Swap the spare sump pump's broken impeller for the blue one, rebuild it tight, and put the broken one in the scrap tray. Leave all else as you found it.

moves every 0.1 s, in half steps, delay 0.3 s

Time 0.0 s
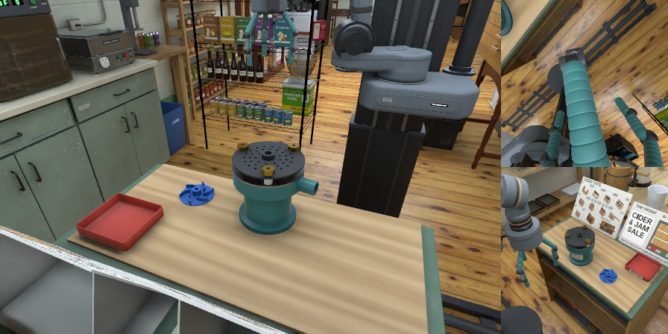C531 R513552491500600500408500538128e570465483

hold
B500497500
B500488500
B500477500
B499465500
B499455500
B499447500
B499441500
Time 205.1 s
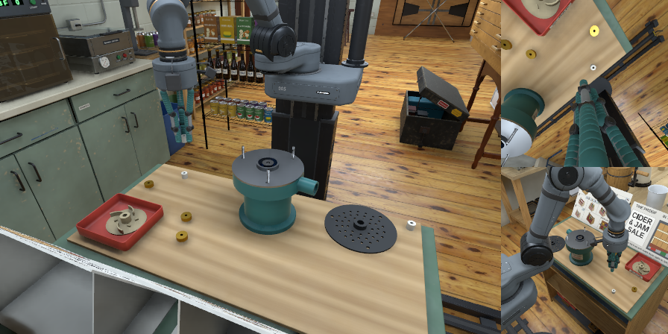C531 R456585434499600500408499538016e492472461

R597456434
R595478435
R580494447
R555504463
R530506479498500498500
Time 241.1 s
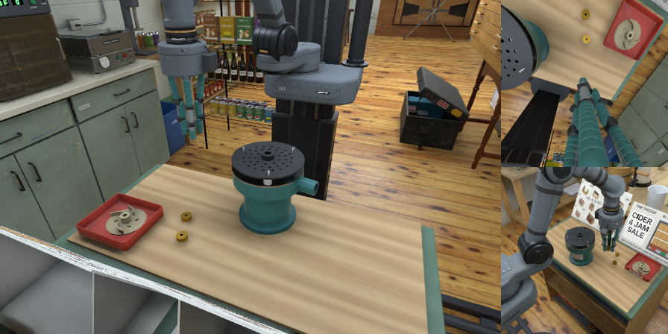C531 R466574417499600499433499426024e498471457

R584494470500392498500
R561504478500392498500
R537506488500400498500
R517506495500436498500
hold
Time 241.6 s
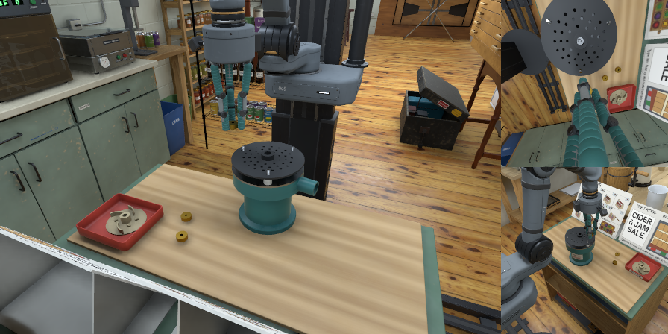C531 R491567409499600500527500404024e510468459

hold
hold
R500522500
R502544502
R502550502
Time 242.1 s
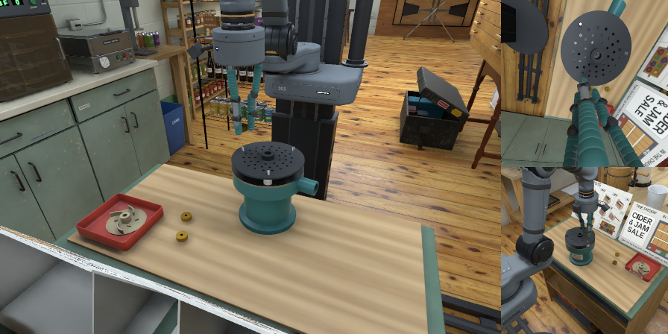C531 R494568408500600500561500421024e511468458

R502540500
R500530500
R500520500
R500510500
hold
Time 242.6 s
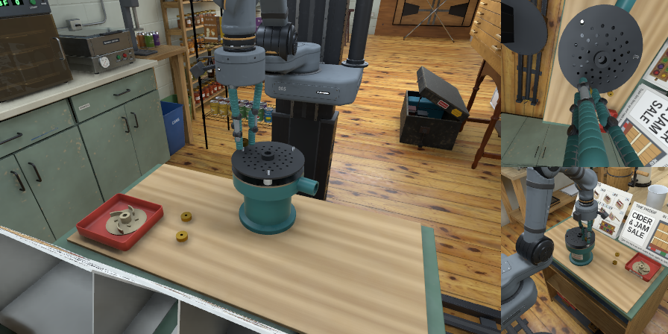C531 R494578408500600501561500421024e509470454

hold
R500504500500548500500
R500504500500596500500
R500504500500616500500
R500504500500618500500
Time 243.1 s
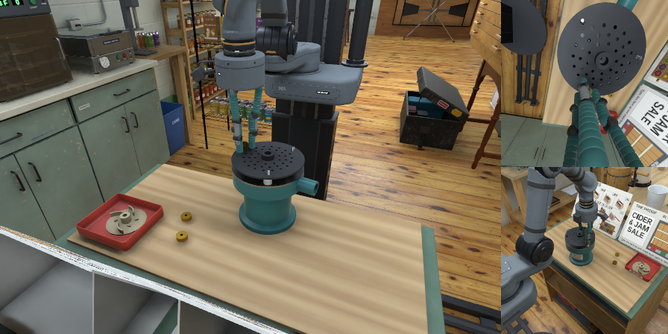C531 R494580408500600500558500419024e509470453

R500504500500618500500
R500504500500618500500
R500504500500618500500
R502504500500618500500
R502504502500618500500e520500489
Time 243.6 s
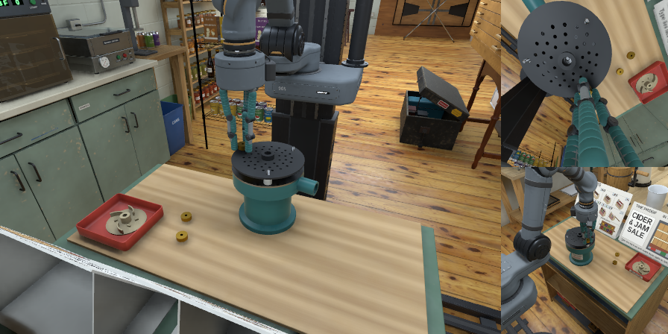C531 R494580408500600500457500410024e512470451

R502504502500618498500
R502504500500618498500
R502504500500618500500
R502504500500618498500
R502504500500618498500
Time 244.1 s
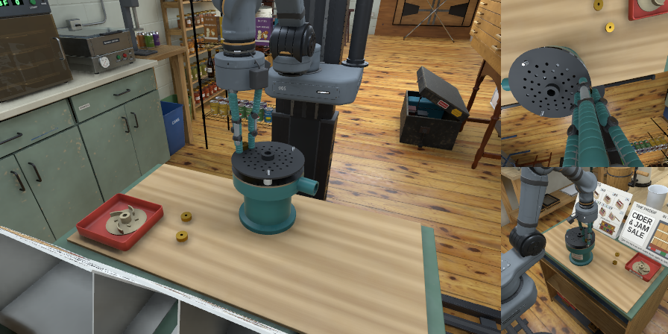C531 R494580408500600500401500486024e516470450

R502504500500620500500
R502504500500618500500
R502504500500618498500
R502504500500618498500
R502504498500618500500
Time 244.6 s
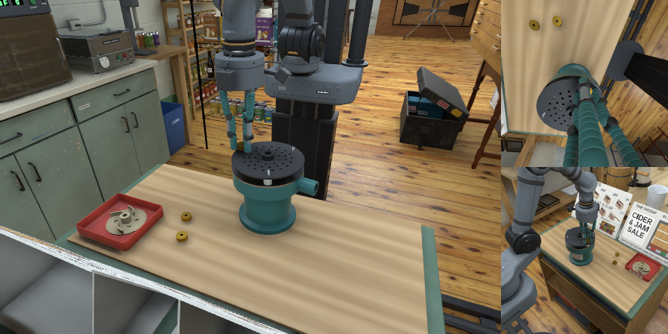C531 R494580408500600500451500587024e519470448

R502504498500618500500
R502504498500618500500
R502504498500618500500
R502504498500618500500
R500504498498618500500
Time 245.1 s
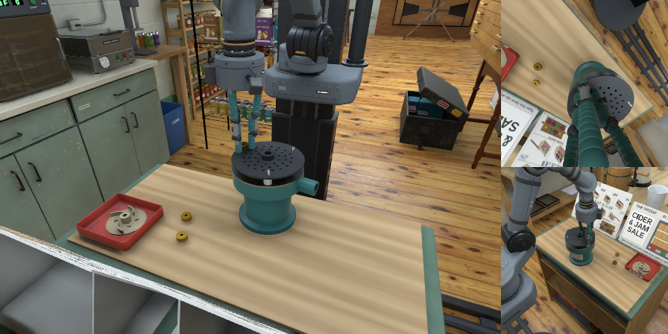C531 R494580408500600500554500584024e522471447

R500504498498620500500
R500504498500620500500
R500504498500618500500
R500504498500610500500
R500504500500570500500
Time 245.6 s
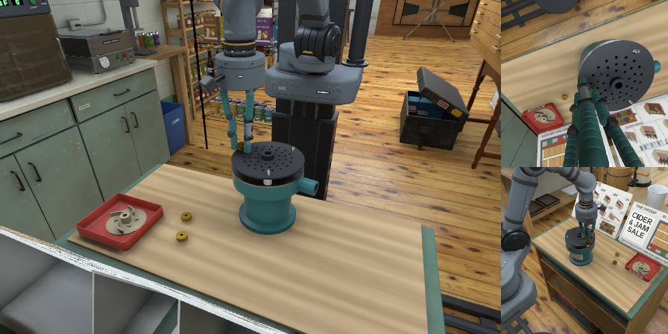C531 R494580408500600500600500490024e525473446

hold
hold
hold
R500502500500498500510
R498500500500486500509
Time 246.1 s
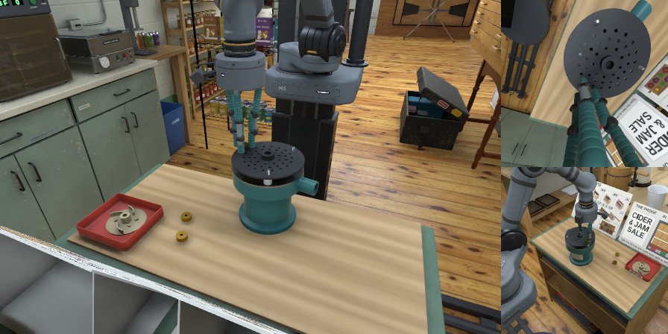C531 R494580408500600500575500433024e526474446

R498498500500446500500
R500498500498406500500
R500500500498386500500
R500500500500380500500
R500500500500380500500
R500500500500382500500
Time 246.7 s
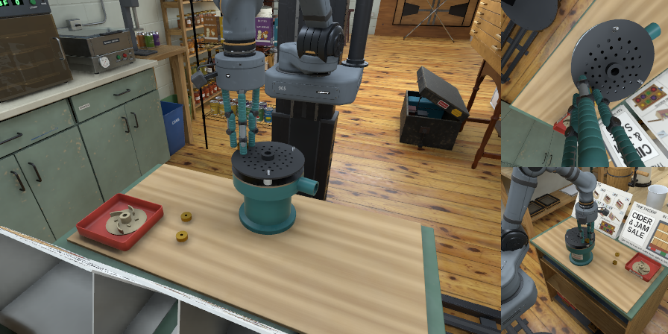C531 R494580408500600500594500466033e526473446

R500500500500382500500
R500500500500380500500
R500500500500380500500
R500500500500382500500
R500500500500382500500
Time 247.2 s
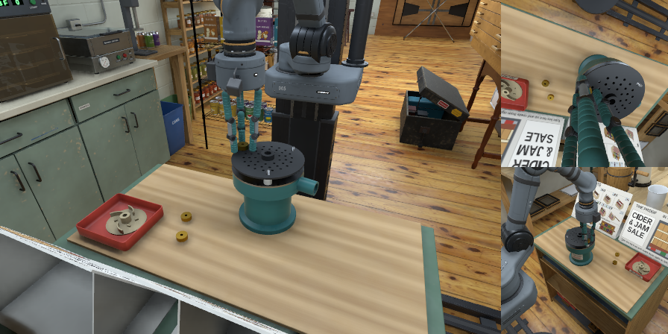C531 R494580408500600500572500569033e523472447

R500500500500382498500
R500500500500382498500
R500500500500382500500
R500500500500380500500
R500500500500380500500
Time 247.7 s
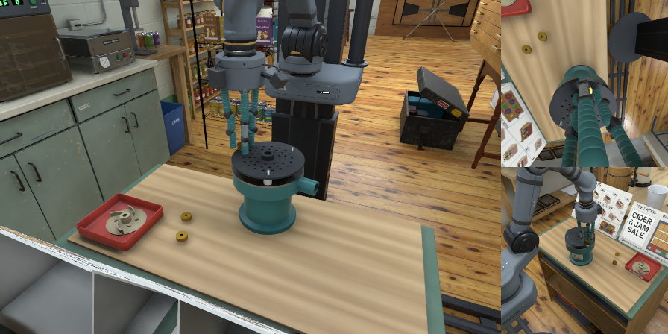C531 R494580408499600500481500598033e520470448

R500500500500382500500
R500500500500382498500
R500500500500382498500
R498500500500380500500
R500500500500380500500e491500505
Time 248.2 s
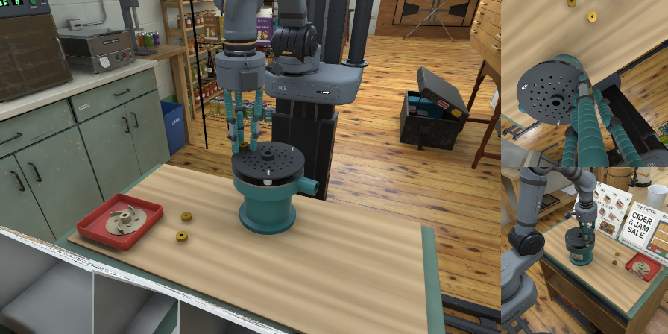C531 R494580408499600500401499515033e517470449

R500500500500390500500
R500500500500432500500
R500500500500474500500
hold
R500500500
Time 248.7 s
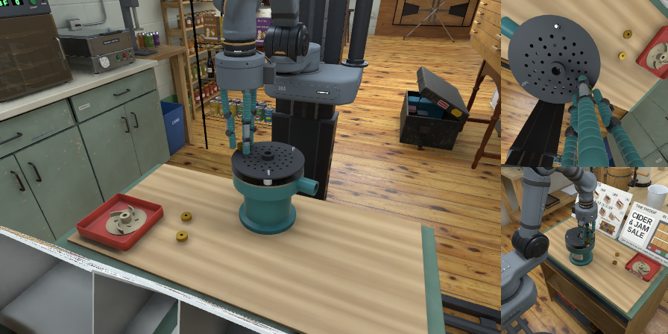C531 R494580408500600500441500419033e513470451

R500500500500502500484
R500500500500504500500
R500500500500514500500
R500500500500554500500
R500500500500596500500
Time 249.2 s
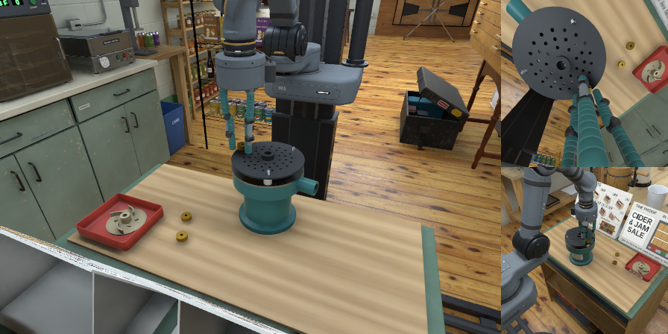C531 R494580408500600500451500413033e513470451

R500500500500616500500
R500500500500620498500
R500500500500620498490
R500500500500618500500
R500500500500618500500
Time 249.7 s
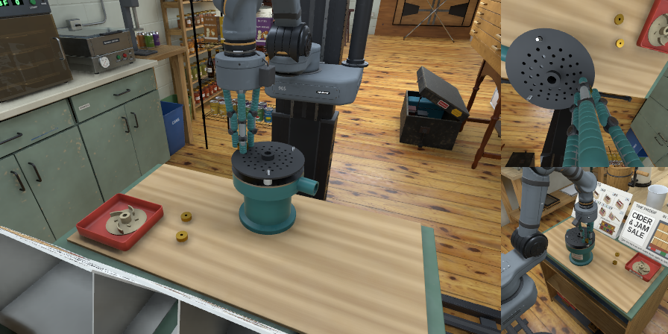C531 R494580408500600500410500457024e515470450

R500500500500620500500
R500500500500620500500
R500500500500618500500
R500500500500618500500
R500500500500620500500
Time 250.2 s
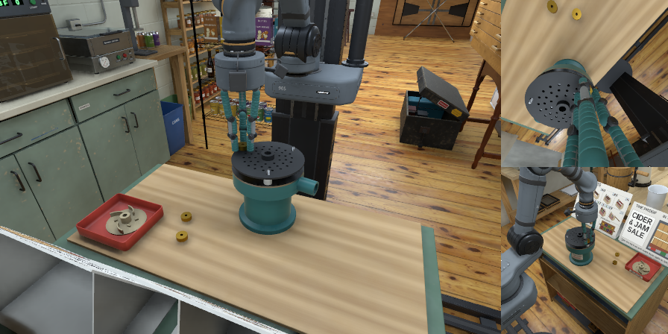C531 R494580408500600500415500553024e518470448

R500500500500620500500
R500500500500618500500
R502500500500618500500
R502500500500620500500
R502500500500620500500
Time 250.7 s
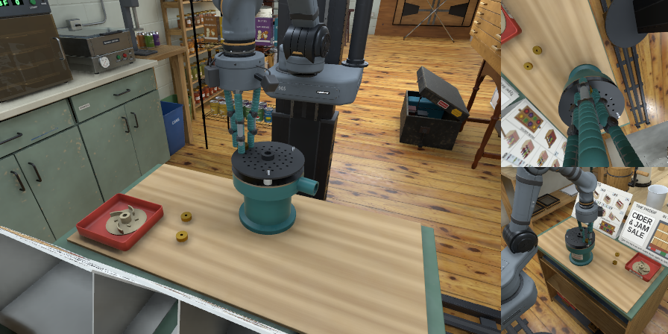C531 R494580408500600500522500598024e521471447

R502500500500618500500
R502500500500618500500
R502500500498620500500
R500500500498620500500
R500500500500610500500
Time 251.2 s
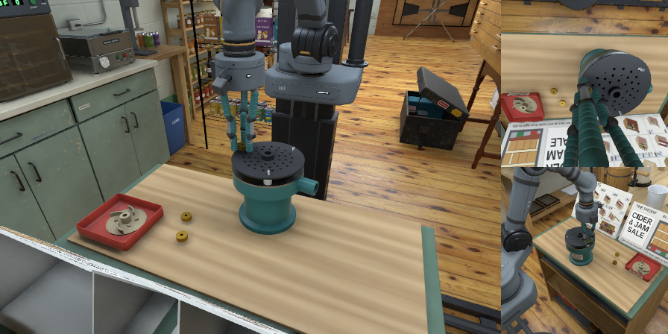C531 R494580408500600500597500524024e524472446

R500500498500568500500
R500500498500526500500
hold
hold
R500500498500496500510
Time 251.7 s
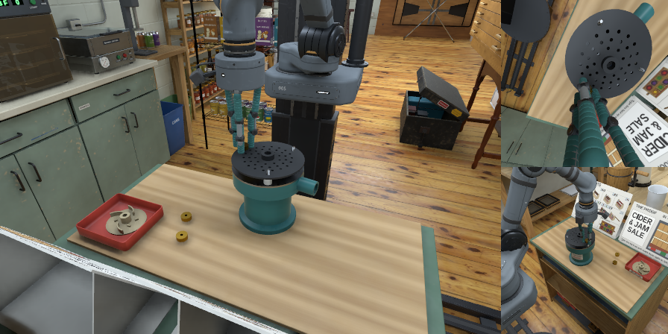C531 R494580408500600500575500434024e526474446

R500500498500484500509
R500500498500444500500
R500500500500404500500
R500500502500384500500
R500500500500382500500
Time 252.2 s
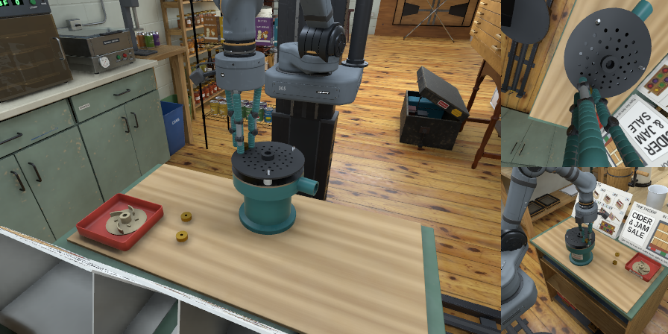C531 R494580408499600500577500436029e526474446

R500500500500382500500
R500500500500380500500
R500500500500380498500
R500500500500382498500
R500500500500382500500
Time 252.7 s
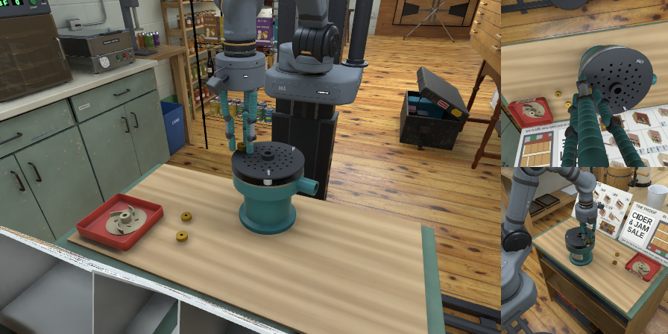C531 R494580408499600500595501531033e524472447

R500500500500382500500
R500500500500382500500
R500500500500382500500
R500500500500380498500
R500500502500380498500
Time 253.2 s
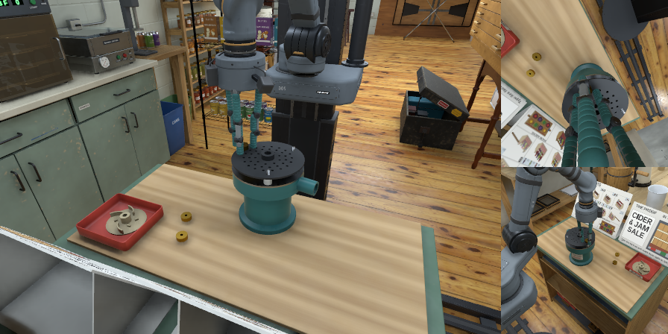C531 R494580408499600500514500599033e521471447

R500500502500382500500e491498505
R498500500500382500500
R500500498500380500500
R500500500500382498500
R500500502500382498500
